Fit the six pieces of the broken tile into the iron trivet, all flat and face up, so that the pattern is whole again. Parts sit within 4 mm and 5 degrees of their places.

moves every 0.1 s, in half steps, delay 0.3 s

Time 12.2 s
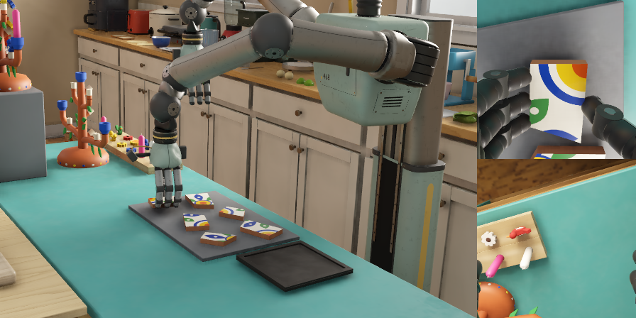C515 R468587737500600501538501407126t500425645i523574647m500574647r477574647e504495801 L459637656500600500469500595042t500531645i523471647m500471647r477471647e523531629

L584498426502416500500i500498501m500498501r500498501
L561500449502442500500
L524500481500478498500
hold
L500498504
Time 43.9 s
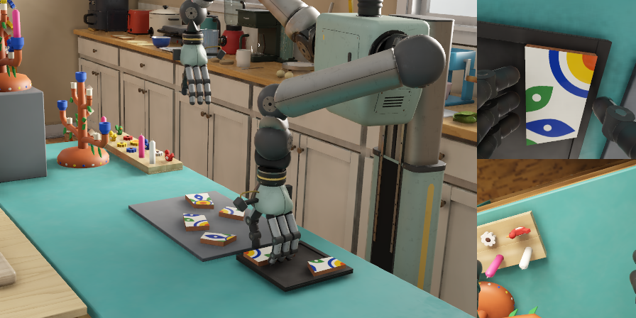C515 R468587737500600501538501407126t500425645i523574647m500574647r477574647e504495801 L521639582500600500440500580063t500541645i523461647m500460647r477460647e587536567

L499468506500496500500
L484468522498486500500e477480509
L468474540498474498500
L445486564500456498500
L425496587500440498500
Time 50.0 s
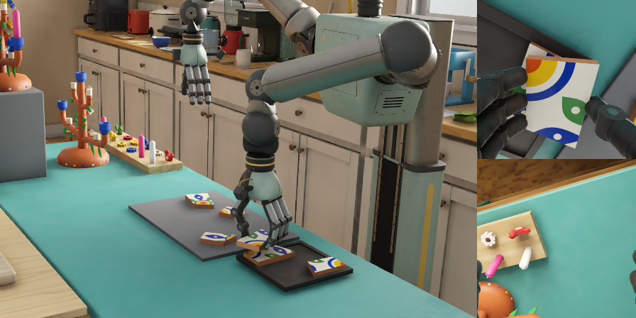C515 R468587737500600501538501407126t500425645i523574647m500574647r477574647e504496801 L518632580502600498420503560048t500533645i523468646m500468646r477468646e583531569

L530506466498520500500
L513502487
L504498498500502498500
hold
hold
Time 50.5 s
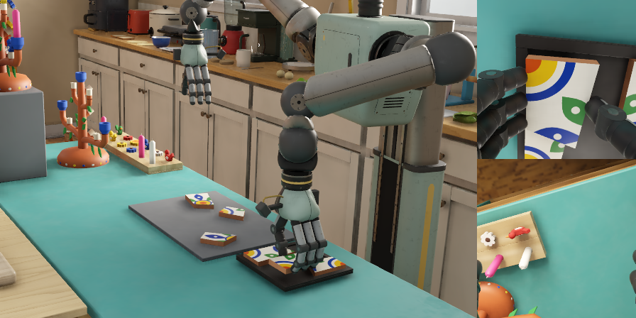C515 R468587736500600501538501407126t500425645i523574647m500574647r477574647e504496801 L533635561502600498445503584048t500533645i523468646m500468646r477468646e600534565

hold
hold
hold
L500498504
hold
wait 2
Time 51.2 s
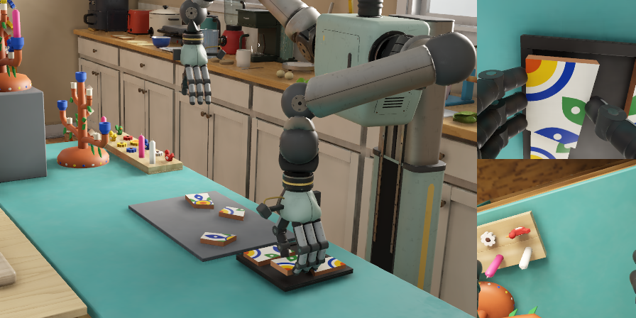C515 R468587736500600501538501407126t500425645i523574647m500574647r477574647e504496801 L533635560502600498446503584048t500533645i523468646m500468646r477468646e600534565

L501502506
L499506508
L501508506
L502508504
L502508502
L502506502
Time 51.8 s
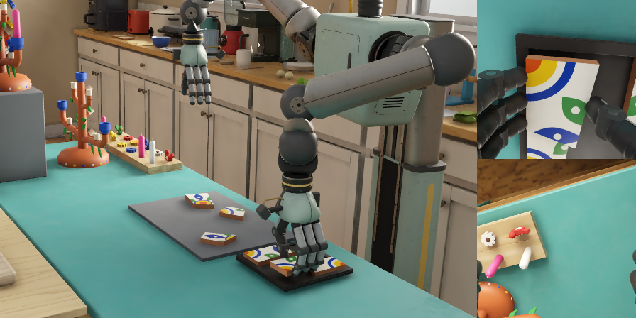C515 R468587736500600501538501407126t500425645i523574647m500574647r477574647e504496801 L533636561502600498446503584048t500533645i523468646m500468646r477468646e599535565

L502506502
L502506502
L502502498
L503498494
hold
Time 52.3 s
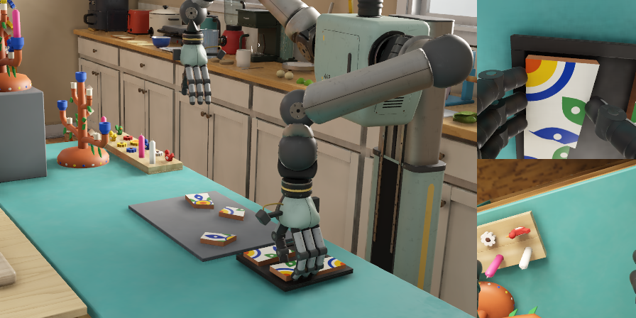C515 R468587736500600501538501407126t500425645i523574647m500574647r477574647e504496801 L533639562502600498446503584048t500533645i523468646m500468646r477468646e599536565

L504498500
hold
hold
Lt500494499i500503500m500503500r500503500
L500498502t500499500i500501500m500500501r500500501
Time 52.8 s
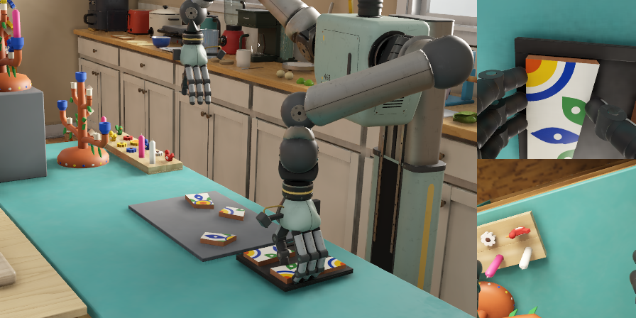C515 R468587737500600501538501407126t500425645i523574647m500574647r477574647e504496801 L533639560502600498446503584048t500533645i523468646m500468646r477468646e599536565

Lt500501500i500499500m500499500r500499500
hold
Lt500501500i500499500m500499500r500499500
Lt500501500i500498500m500498500r500498500
Lt500504500i500495500m500495500r500495500
Lr500494500
Li500497500m500497500r500497500
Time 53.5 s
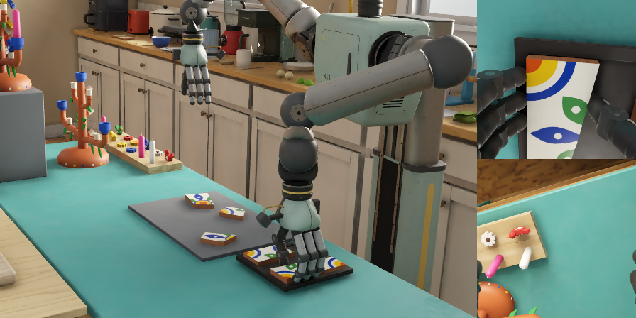C515 R468587736500600501538501407126t500425645i523574647m500574647r477574647e504496801 L533639560503600498446503584051t500535645i523467646m500467647r477467647e599536565

Lt500501500i500499500
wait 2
L502494502
L502490502
L500482504
L500470504
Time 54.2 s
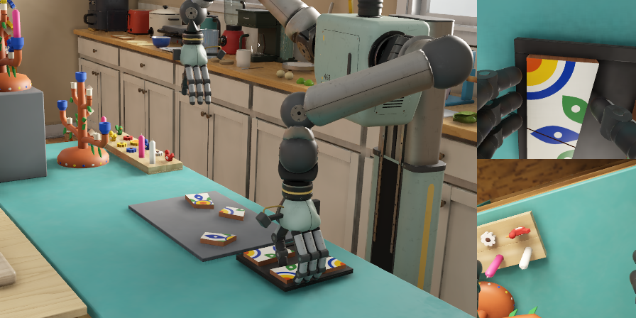C515 R468587736500600501538501407126t500425645i523574647m500574647r477574647e504496801 L533639560502600498446503584059t500539645i523463646m500463647r477462647e599536565

L498466516500504500500
L490472537500512500500t500501500
L477480565500522500500
L466490594500532500500
L459496617500538500500
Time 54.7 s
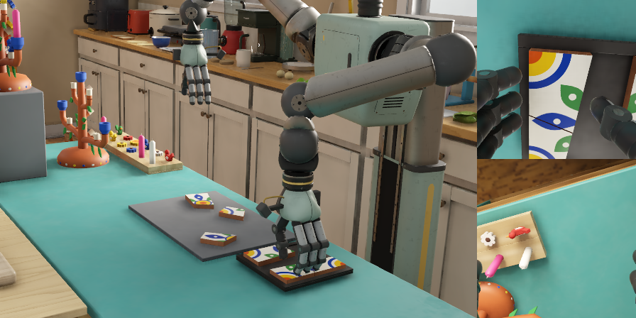C515 R468587736500600501538501407126t500425645i523574647m500574647r477574647e504496801 L533634562502600498447503585059t500539645i523463646m500463647r477462647e600534565

L456498626500542500500
L456498628500542500500e412480524
L458498627500542502500e407480532
L458498627500542502500e402482541
L456498628500542500500e399484549
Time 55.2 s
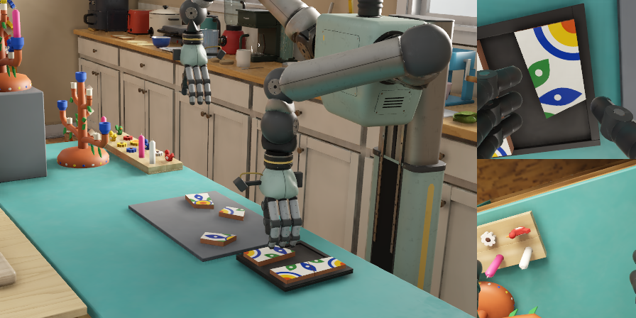C515 R468587737500600501538501407126t500425645i523574647m500574647r477574647e504496801 L523632588501600497475504597059t500539645i523463646m500463647r477462647e587531568

L456498626502542500500e398490560
L456500628502544500500e401494567
L461504617500540502500e409498570
L467508604500534502500e423504567
L474506577502526502500e444504557
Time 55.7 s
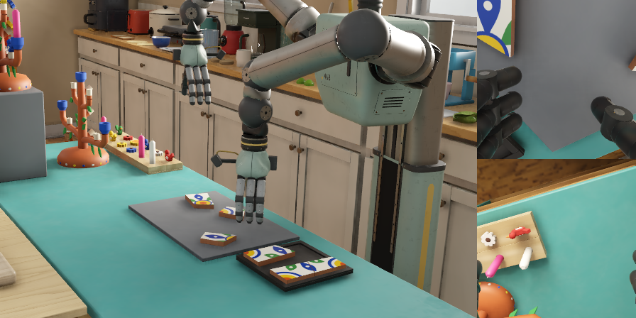C515 R468587737500600501538501407126t500425645i523574647m500574647r477574647e504496801 L511632622500600496515504599059t500539645i523463646m500463647r477462647e560526580

L487506544502516500500e468506534
L494502517
L500500504
L502498500500500502500
hold
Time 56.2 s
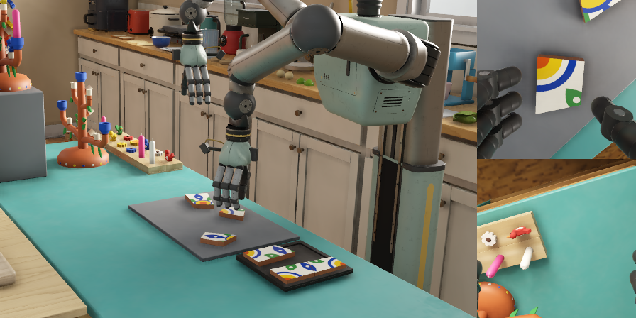C515 R468587737500600501538501407126t500425645i523574647m500574647r477574647e504495801 L503634647499600496542504591059t500539645i523463646m500463647r477462647e542526596

hold
hold
hold
L504500496
hold
hold
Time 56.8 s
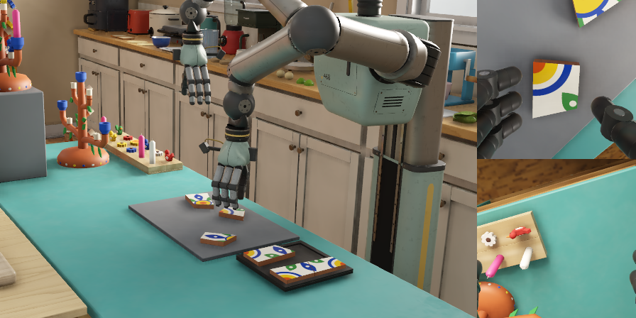C515 R468587737500600501538501407126t500425645i523574647m500574647r477574647e504495801 L502634647498600497543504590059t500539645i523463646m500463647r477462647e541526596

hold
L504500500t500499500i500501500m500501500r500501500
L504504500
L502514498500500498500
L502522498
L504526500
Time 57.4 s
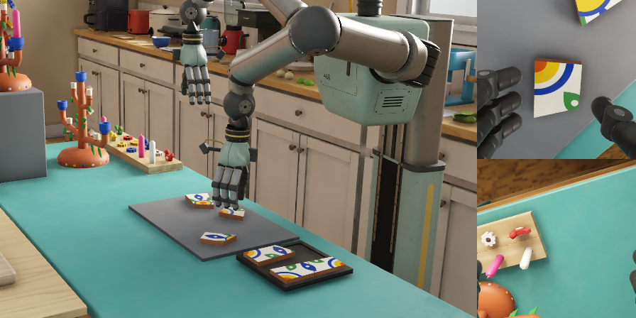C515 R468587737500600501538501407126t500425645i523574647m500574647r477574647e504495801 L502634647498600497543504590059t500539645i523463646m500463647r477462647e541526596

L502524500
L502516500
L502508500
hold
hold
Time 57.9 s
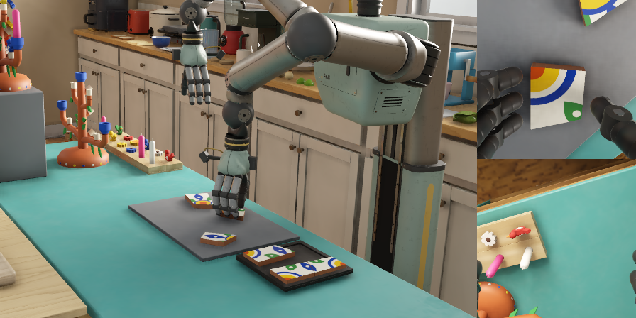C515 R468587737500600501538501407126t500425645i523574647m500574647r477574647e504495801 L503640647499600497543503590058t500539645i523463646m500463647r477463647e540530597

Lt500497500i500503500m500503500r500504500
Lt500493500i500507500m500507500r500507500
Lt500490500i500510500m500510500r500510500
Lt500497500i500501500m500501500r500501500
Lt500494499i500502499m500502499r500503499
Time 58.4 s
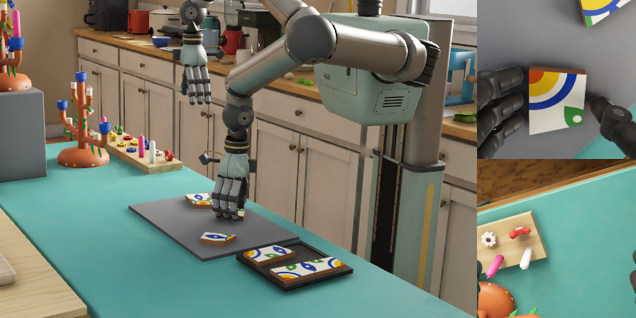C515 R468587737500600501538501407126t500425645i523574647m500574647r477574647e504495801 L503641647499600497543503590056t500538645i523464646m500464647r477464647e540531597

Lt500490498i500504499m500504499r500504499
L502496500t500488497i500506499m500506499r500506499
L502492500m500506499r500506499
L502480500t500490498i500506499m500506499r500506499
L504466500
L508462495500488500500
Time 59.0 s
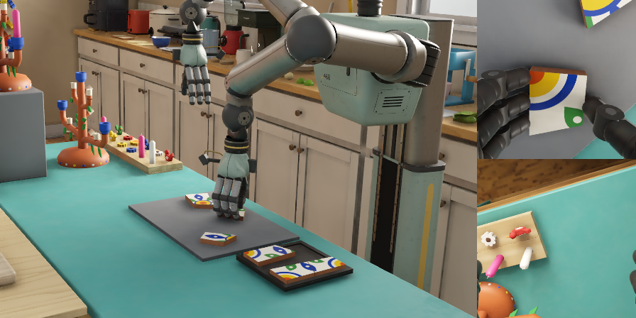C515 R468587737500600501538501407126t500425645i523574647m500574647r477574647e504495801 L502641647499600497543503590043t500531644i523470646m500470646r477470646e540531597

L511468487500470500500r500506499
L517480476500446500500
L524490463500420500500
L529498455500404500500
L533498452500398500500e538512462
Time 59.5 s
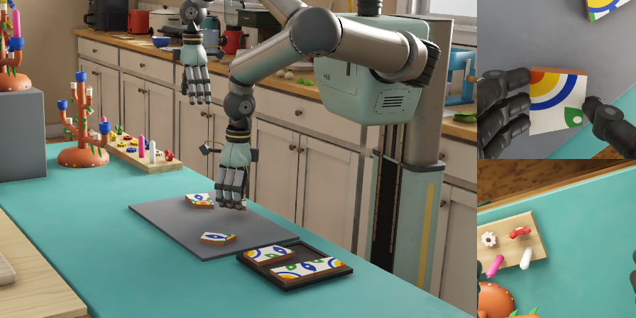C515 R468587737500600501538501407126t500425645i523574647m500574647r477574647e504495801 L503633645499600496533504594043t500531644i523471646m500471646r477471646e542527595

L533498452500396500500e542510461
L533498450500392500500e546514461
L533500452500392500500e548504462
L533500452500392500500e547496469
L531498452500394500500e551500468
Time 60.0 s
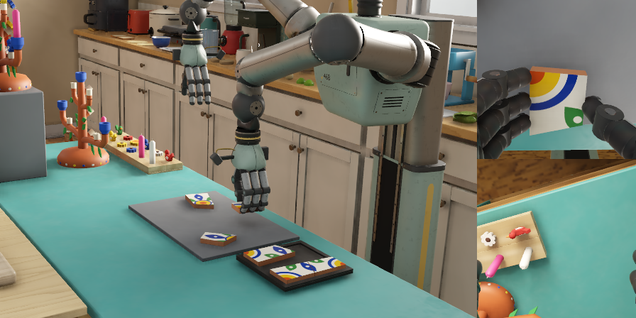C515 R468587737500600501538501407126t500425645i523574647m500574647r477574647e504496801 L511632634502600497448504586043t500531644i523471646m500471646r477471646e552530584

L533498452500394500500e557510466
L533498452500394500500e559514467
L533498452500392500500e557518472
L533500452500392500500e559518473
L533500452500394500500e560514477
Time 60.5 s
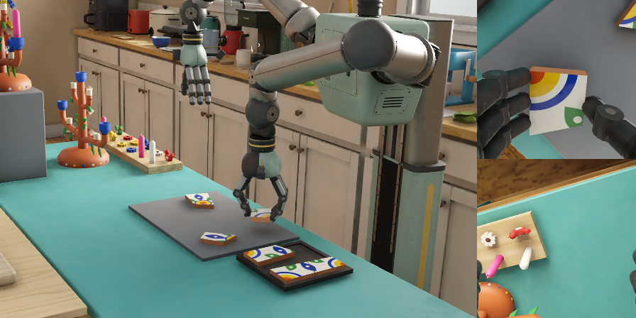C515 R468587737500600501538501407126t500425645i523574647m500574647r477574647e504496801 L519632621503600500400503502043t500531645i523471646m500471646r477471646e567531575

L533500452500394500500e562514479
L533498452500392500500e561518483
L533498454500394500500e561516485
L533502454500392500500e561516487
L529506457500400500500e549516493
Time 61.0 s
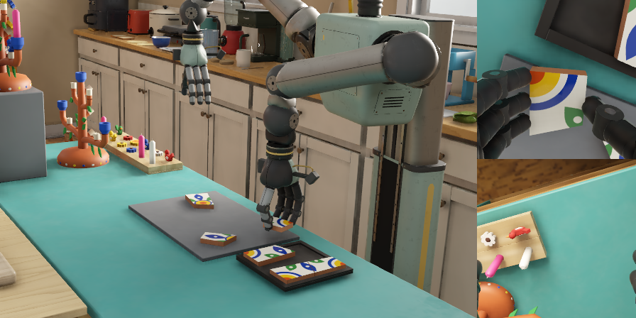C515 R468587737500600501538501407126t500425645i523574647m500574647r477574647e504496801 L528632607501600503446503416043t500531645i523471646m500471646r477471646e585535568

L526510461500412500500e542514495
L521510472500434500500
L512506485500460500500
L506500495500482500500
hold
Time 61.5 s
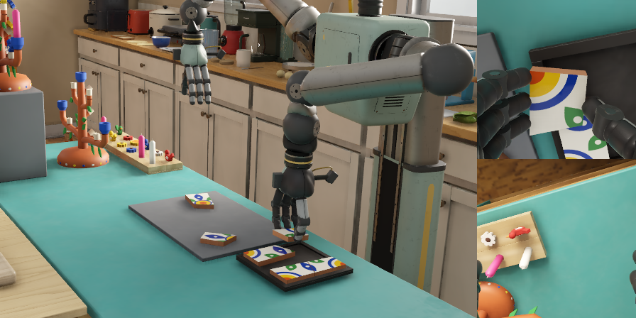C515 R468587737500600501538501407126t500425645i523574647m500574647r477574647e504495801 L535634595498600503536503407043t500531645i523471646m500471646r477471646e600540565

L502498502
hold
hold
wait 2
L500498504
hold
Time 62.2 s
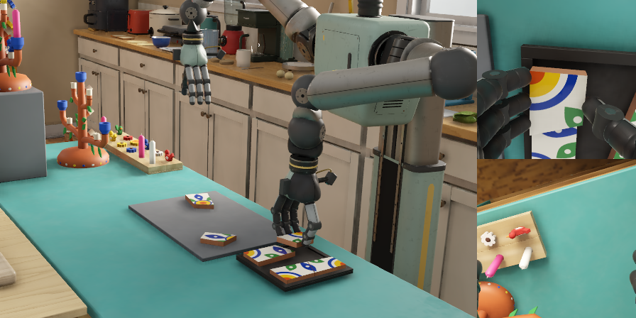C515 R468587736500600501538501407126t500425645i523574647m500574647r477574647e504496801 L537635593498600503553503415043t500531645i523471646m500471646r477471646e603541565

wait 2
L502504502500498500500
L502508502500496498500
L502510502
L502508502
L502508500
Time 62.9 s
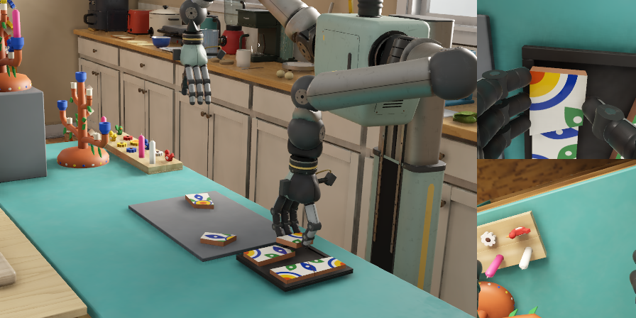C515 R468587737500600501538501407126t500425645i523574647m500574647r477574647e504496801 L537636593498600503554503416043t500531645i523471646m500471646r477471646e603541565

L500506500
L500506500
L500506500
L500504504
hold
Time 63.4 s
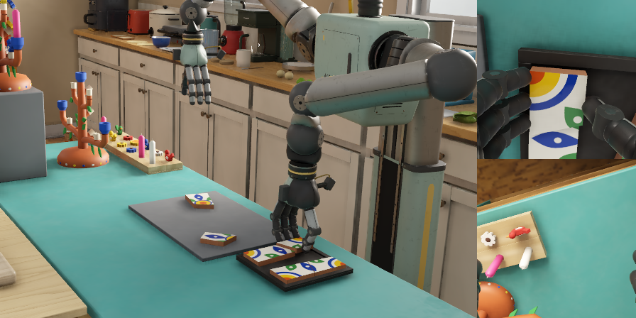C515 R468587737500600501538501407126t500425645i523574647m500574647r477574647e504496801 L537638593499600503555503416043t500531645i523471646m500471646r477471646e602542565

L500498504
hold
hold
hold
Lt500495499i500503500m500503500r500503500
Lt500501500i500501500m500501500r500501500
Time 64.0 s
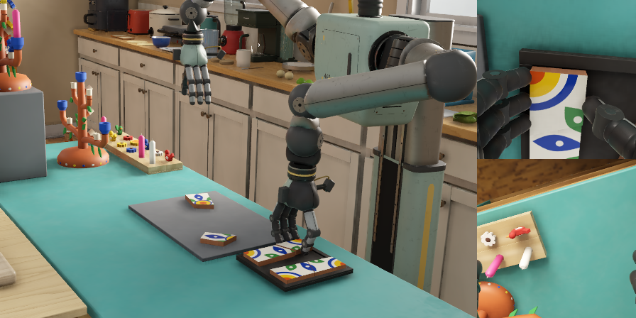C515 R468587737500600501538501407126t500425645i523574647m500574647r477574647e504496801 L537639593499600503555503416043t500531645i523471646m500471646r477471646e601542565

Li500499500m500499500r500499500
L502500502
Lt500500499i500498500m500498500r500498500
Lt500501500i500498500m500498500r500498500
Lt500505500i500494500m500494500r500494500
Lt500509500i500489500m500489500r500489500
Lt500511500i500484500m500484500r500484500
Lt500512500i500486500m500484500r500483500
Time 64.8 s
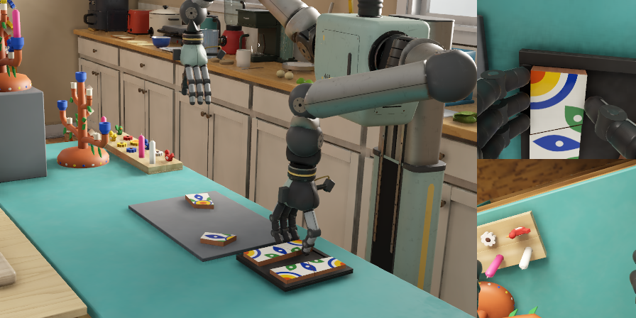C515 R468587737500600501538501407126t500425645i523574647m500574647r477574647e504496801 L537639593499600503555503416047t500533644i523469646m500469646r477469646e601542565

Lt500512500i500489500m500488500
Lt500513500i500491500m500491500r500491500
Lt500512500i500491500m500492500r500492500
hold
hold
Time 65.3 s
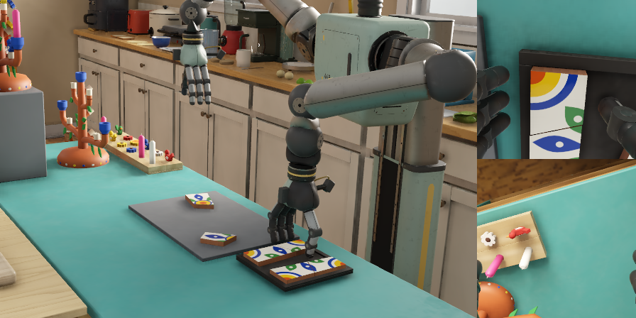C515 R468587737500600501538501407126t500425645i523574647m500574647r477574647e504496801 L537640593499600503555503416080t500548645i523451646m500450646r477450646e601542565

hold
hold
hold
hold
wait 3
L500494502
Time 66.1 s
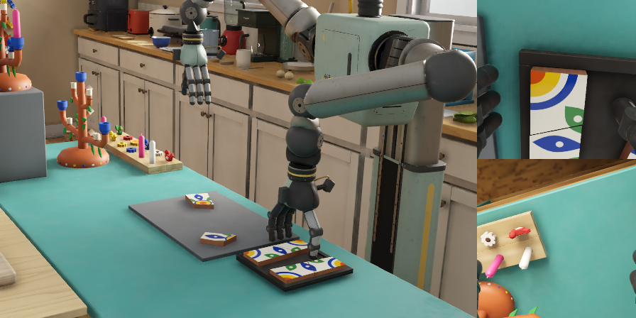C515 R468587737500600501538501407126t500425645i523574647m500574647r477574647e504496801 L537639593499600503555503416096t500558645i523444646m500444647r477444647e601542565

L500490502
L500482502
L502470502
L495466513
L483472528502502500500
L465482550500506500500
L448492572500508500500e407478516
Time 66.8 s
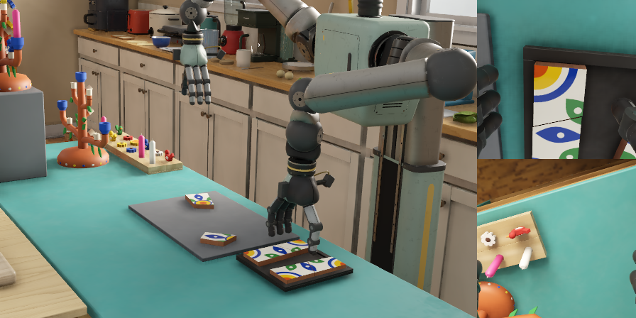C515 R468587737500600501538501407126t500425645i523574647m500574647r477574647e504496801 L536636593498600502555503416096t500558645i523444646m500444647r477444647e602541565

L435496588500510500500e386476527
L430496594500510500500
L432498596500510500500
L430498598500510502500e385476555
L432498596500510502500e392470564
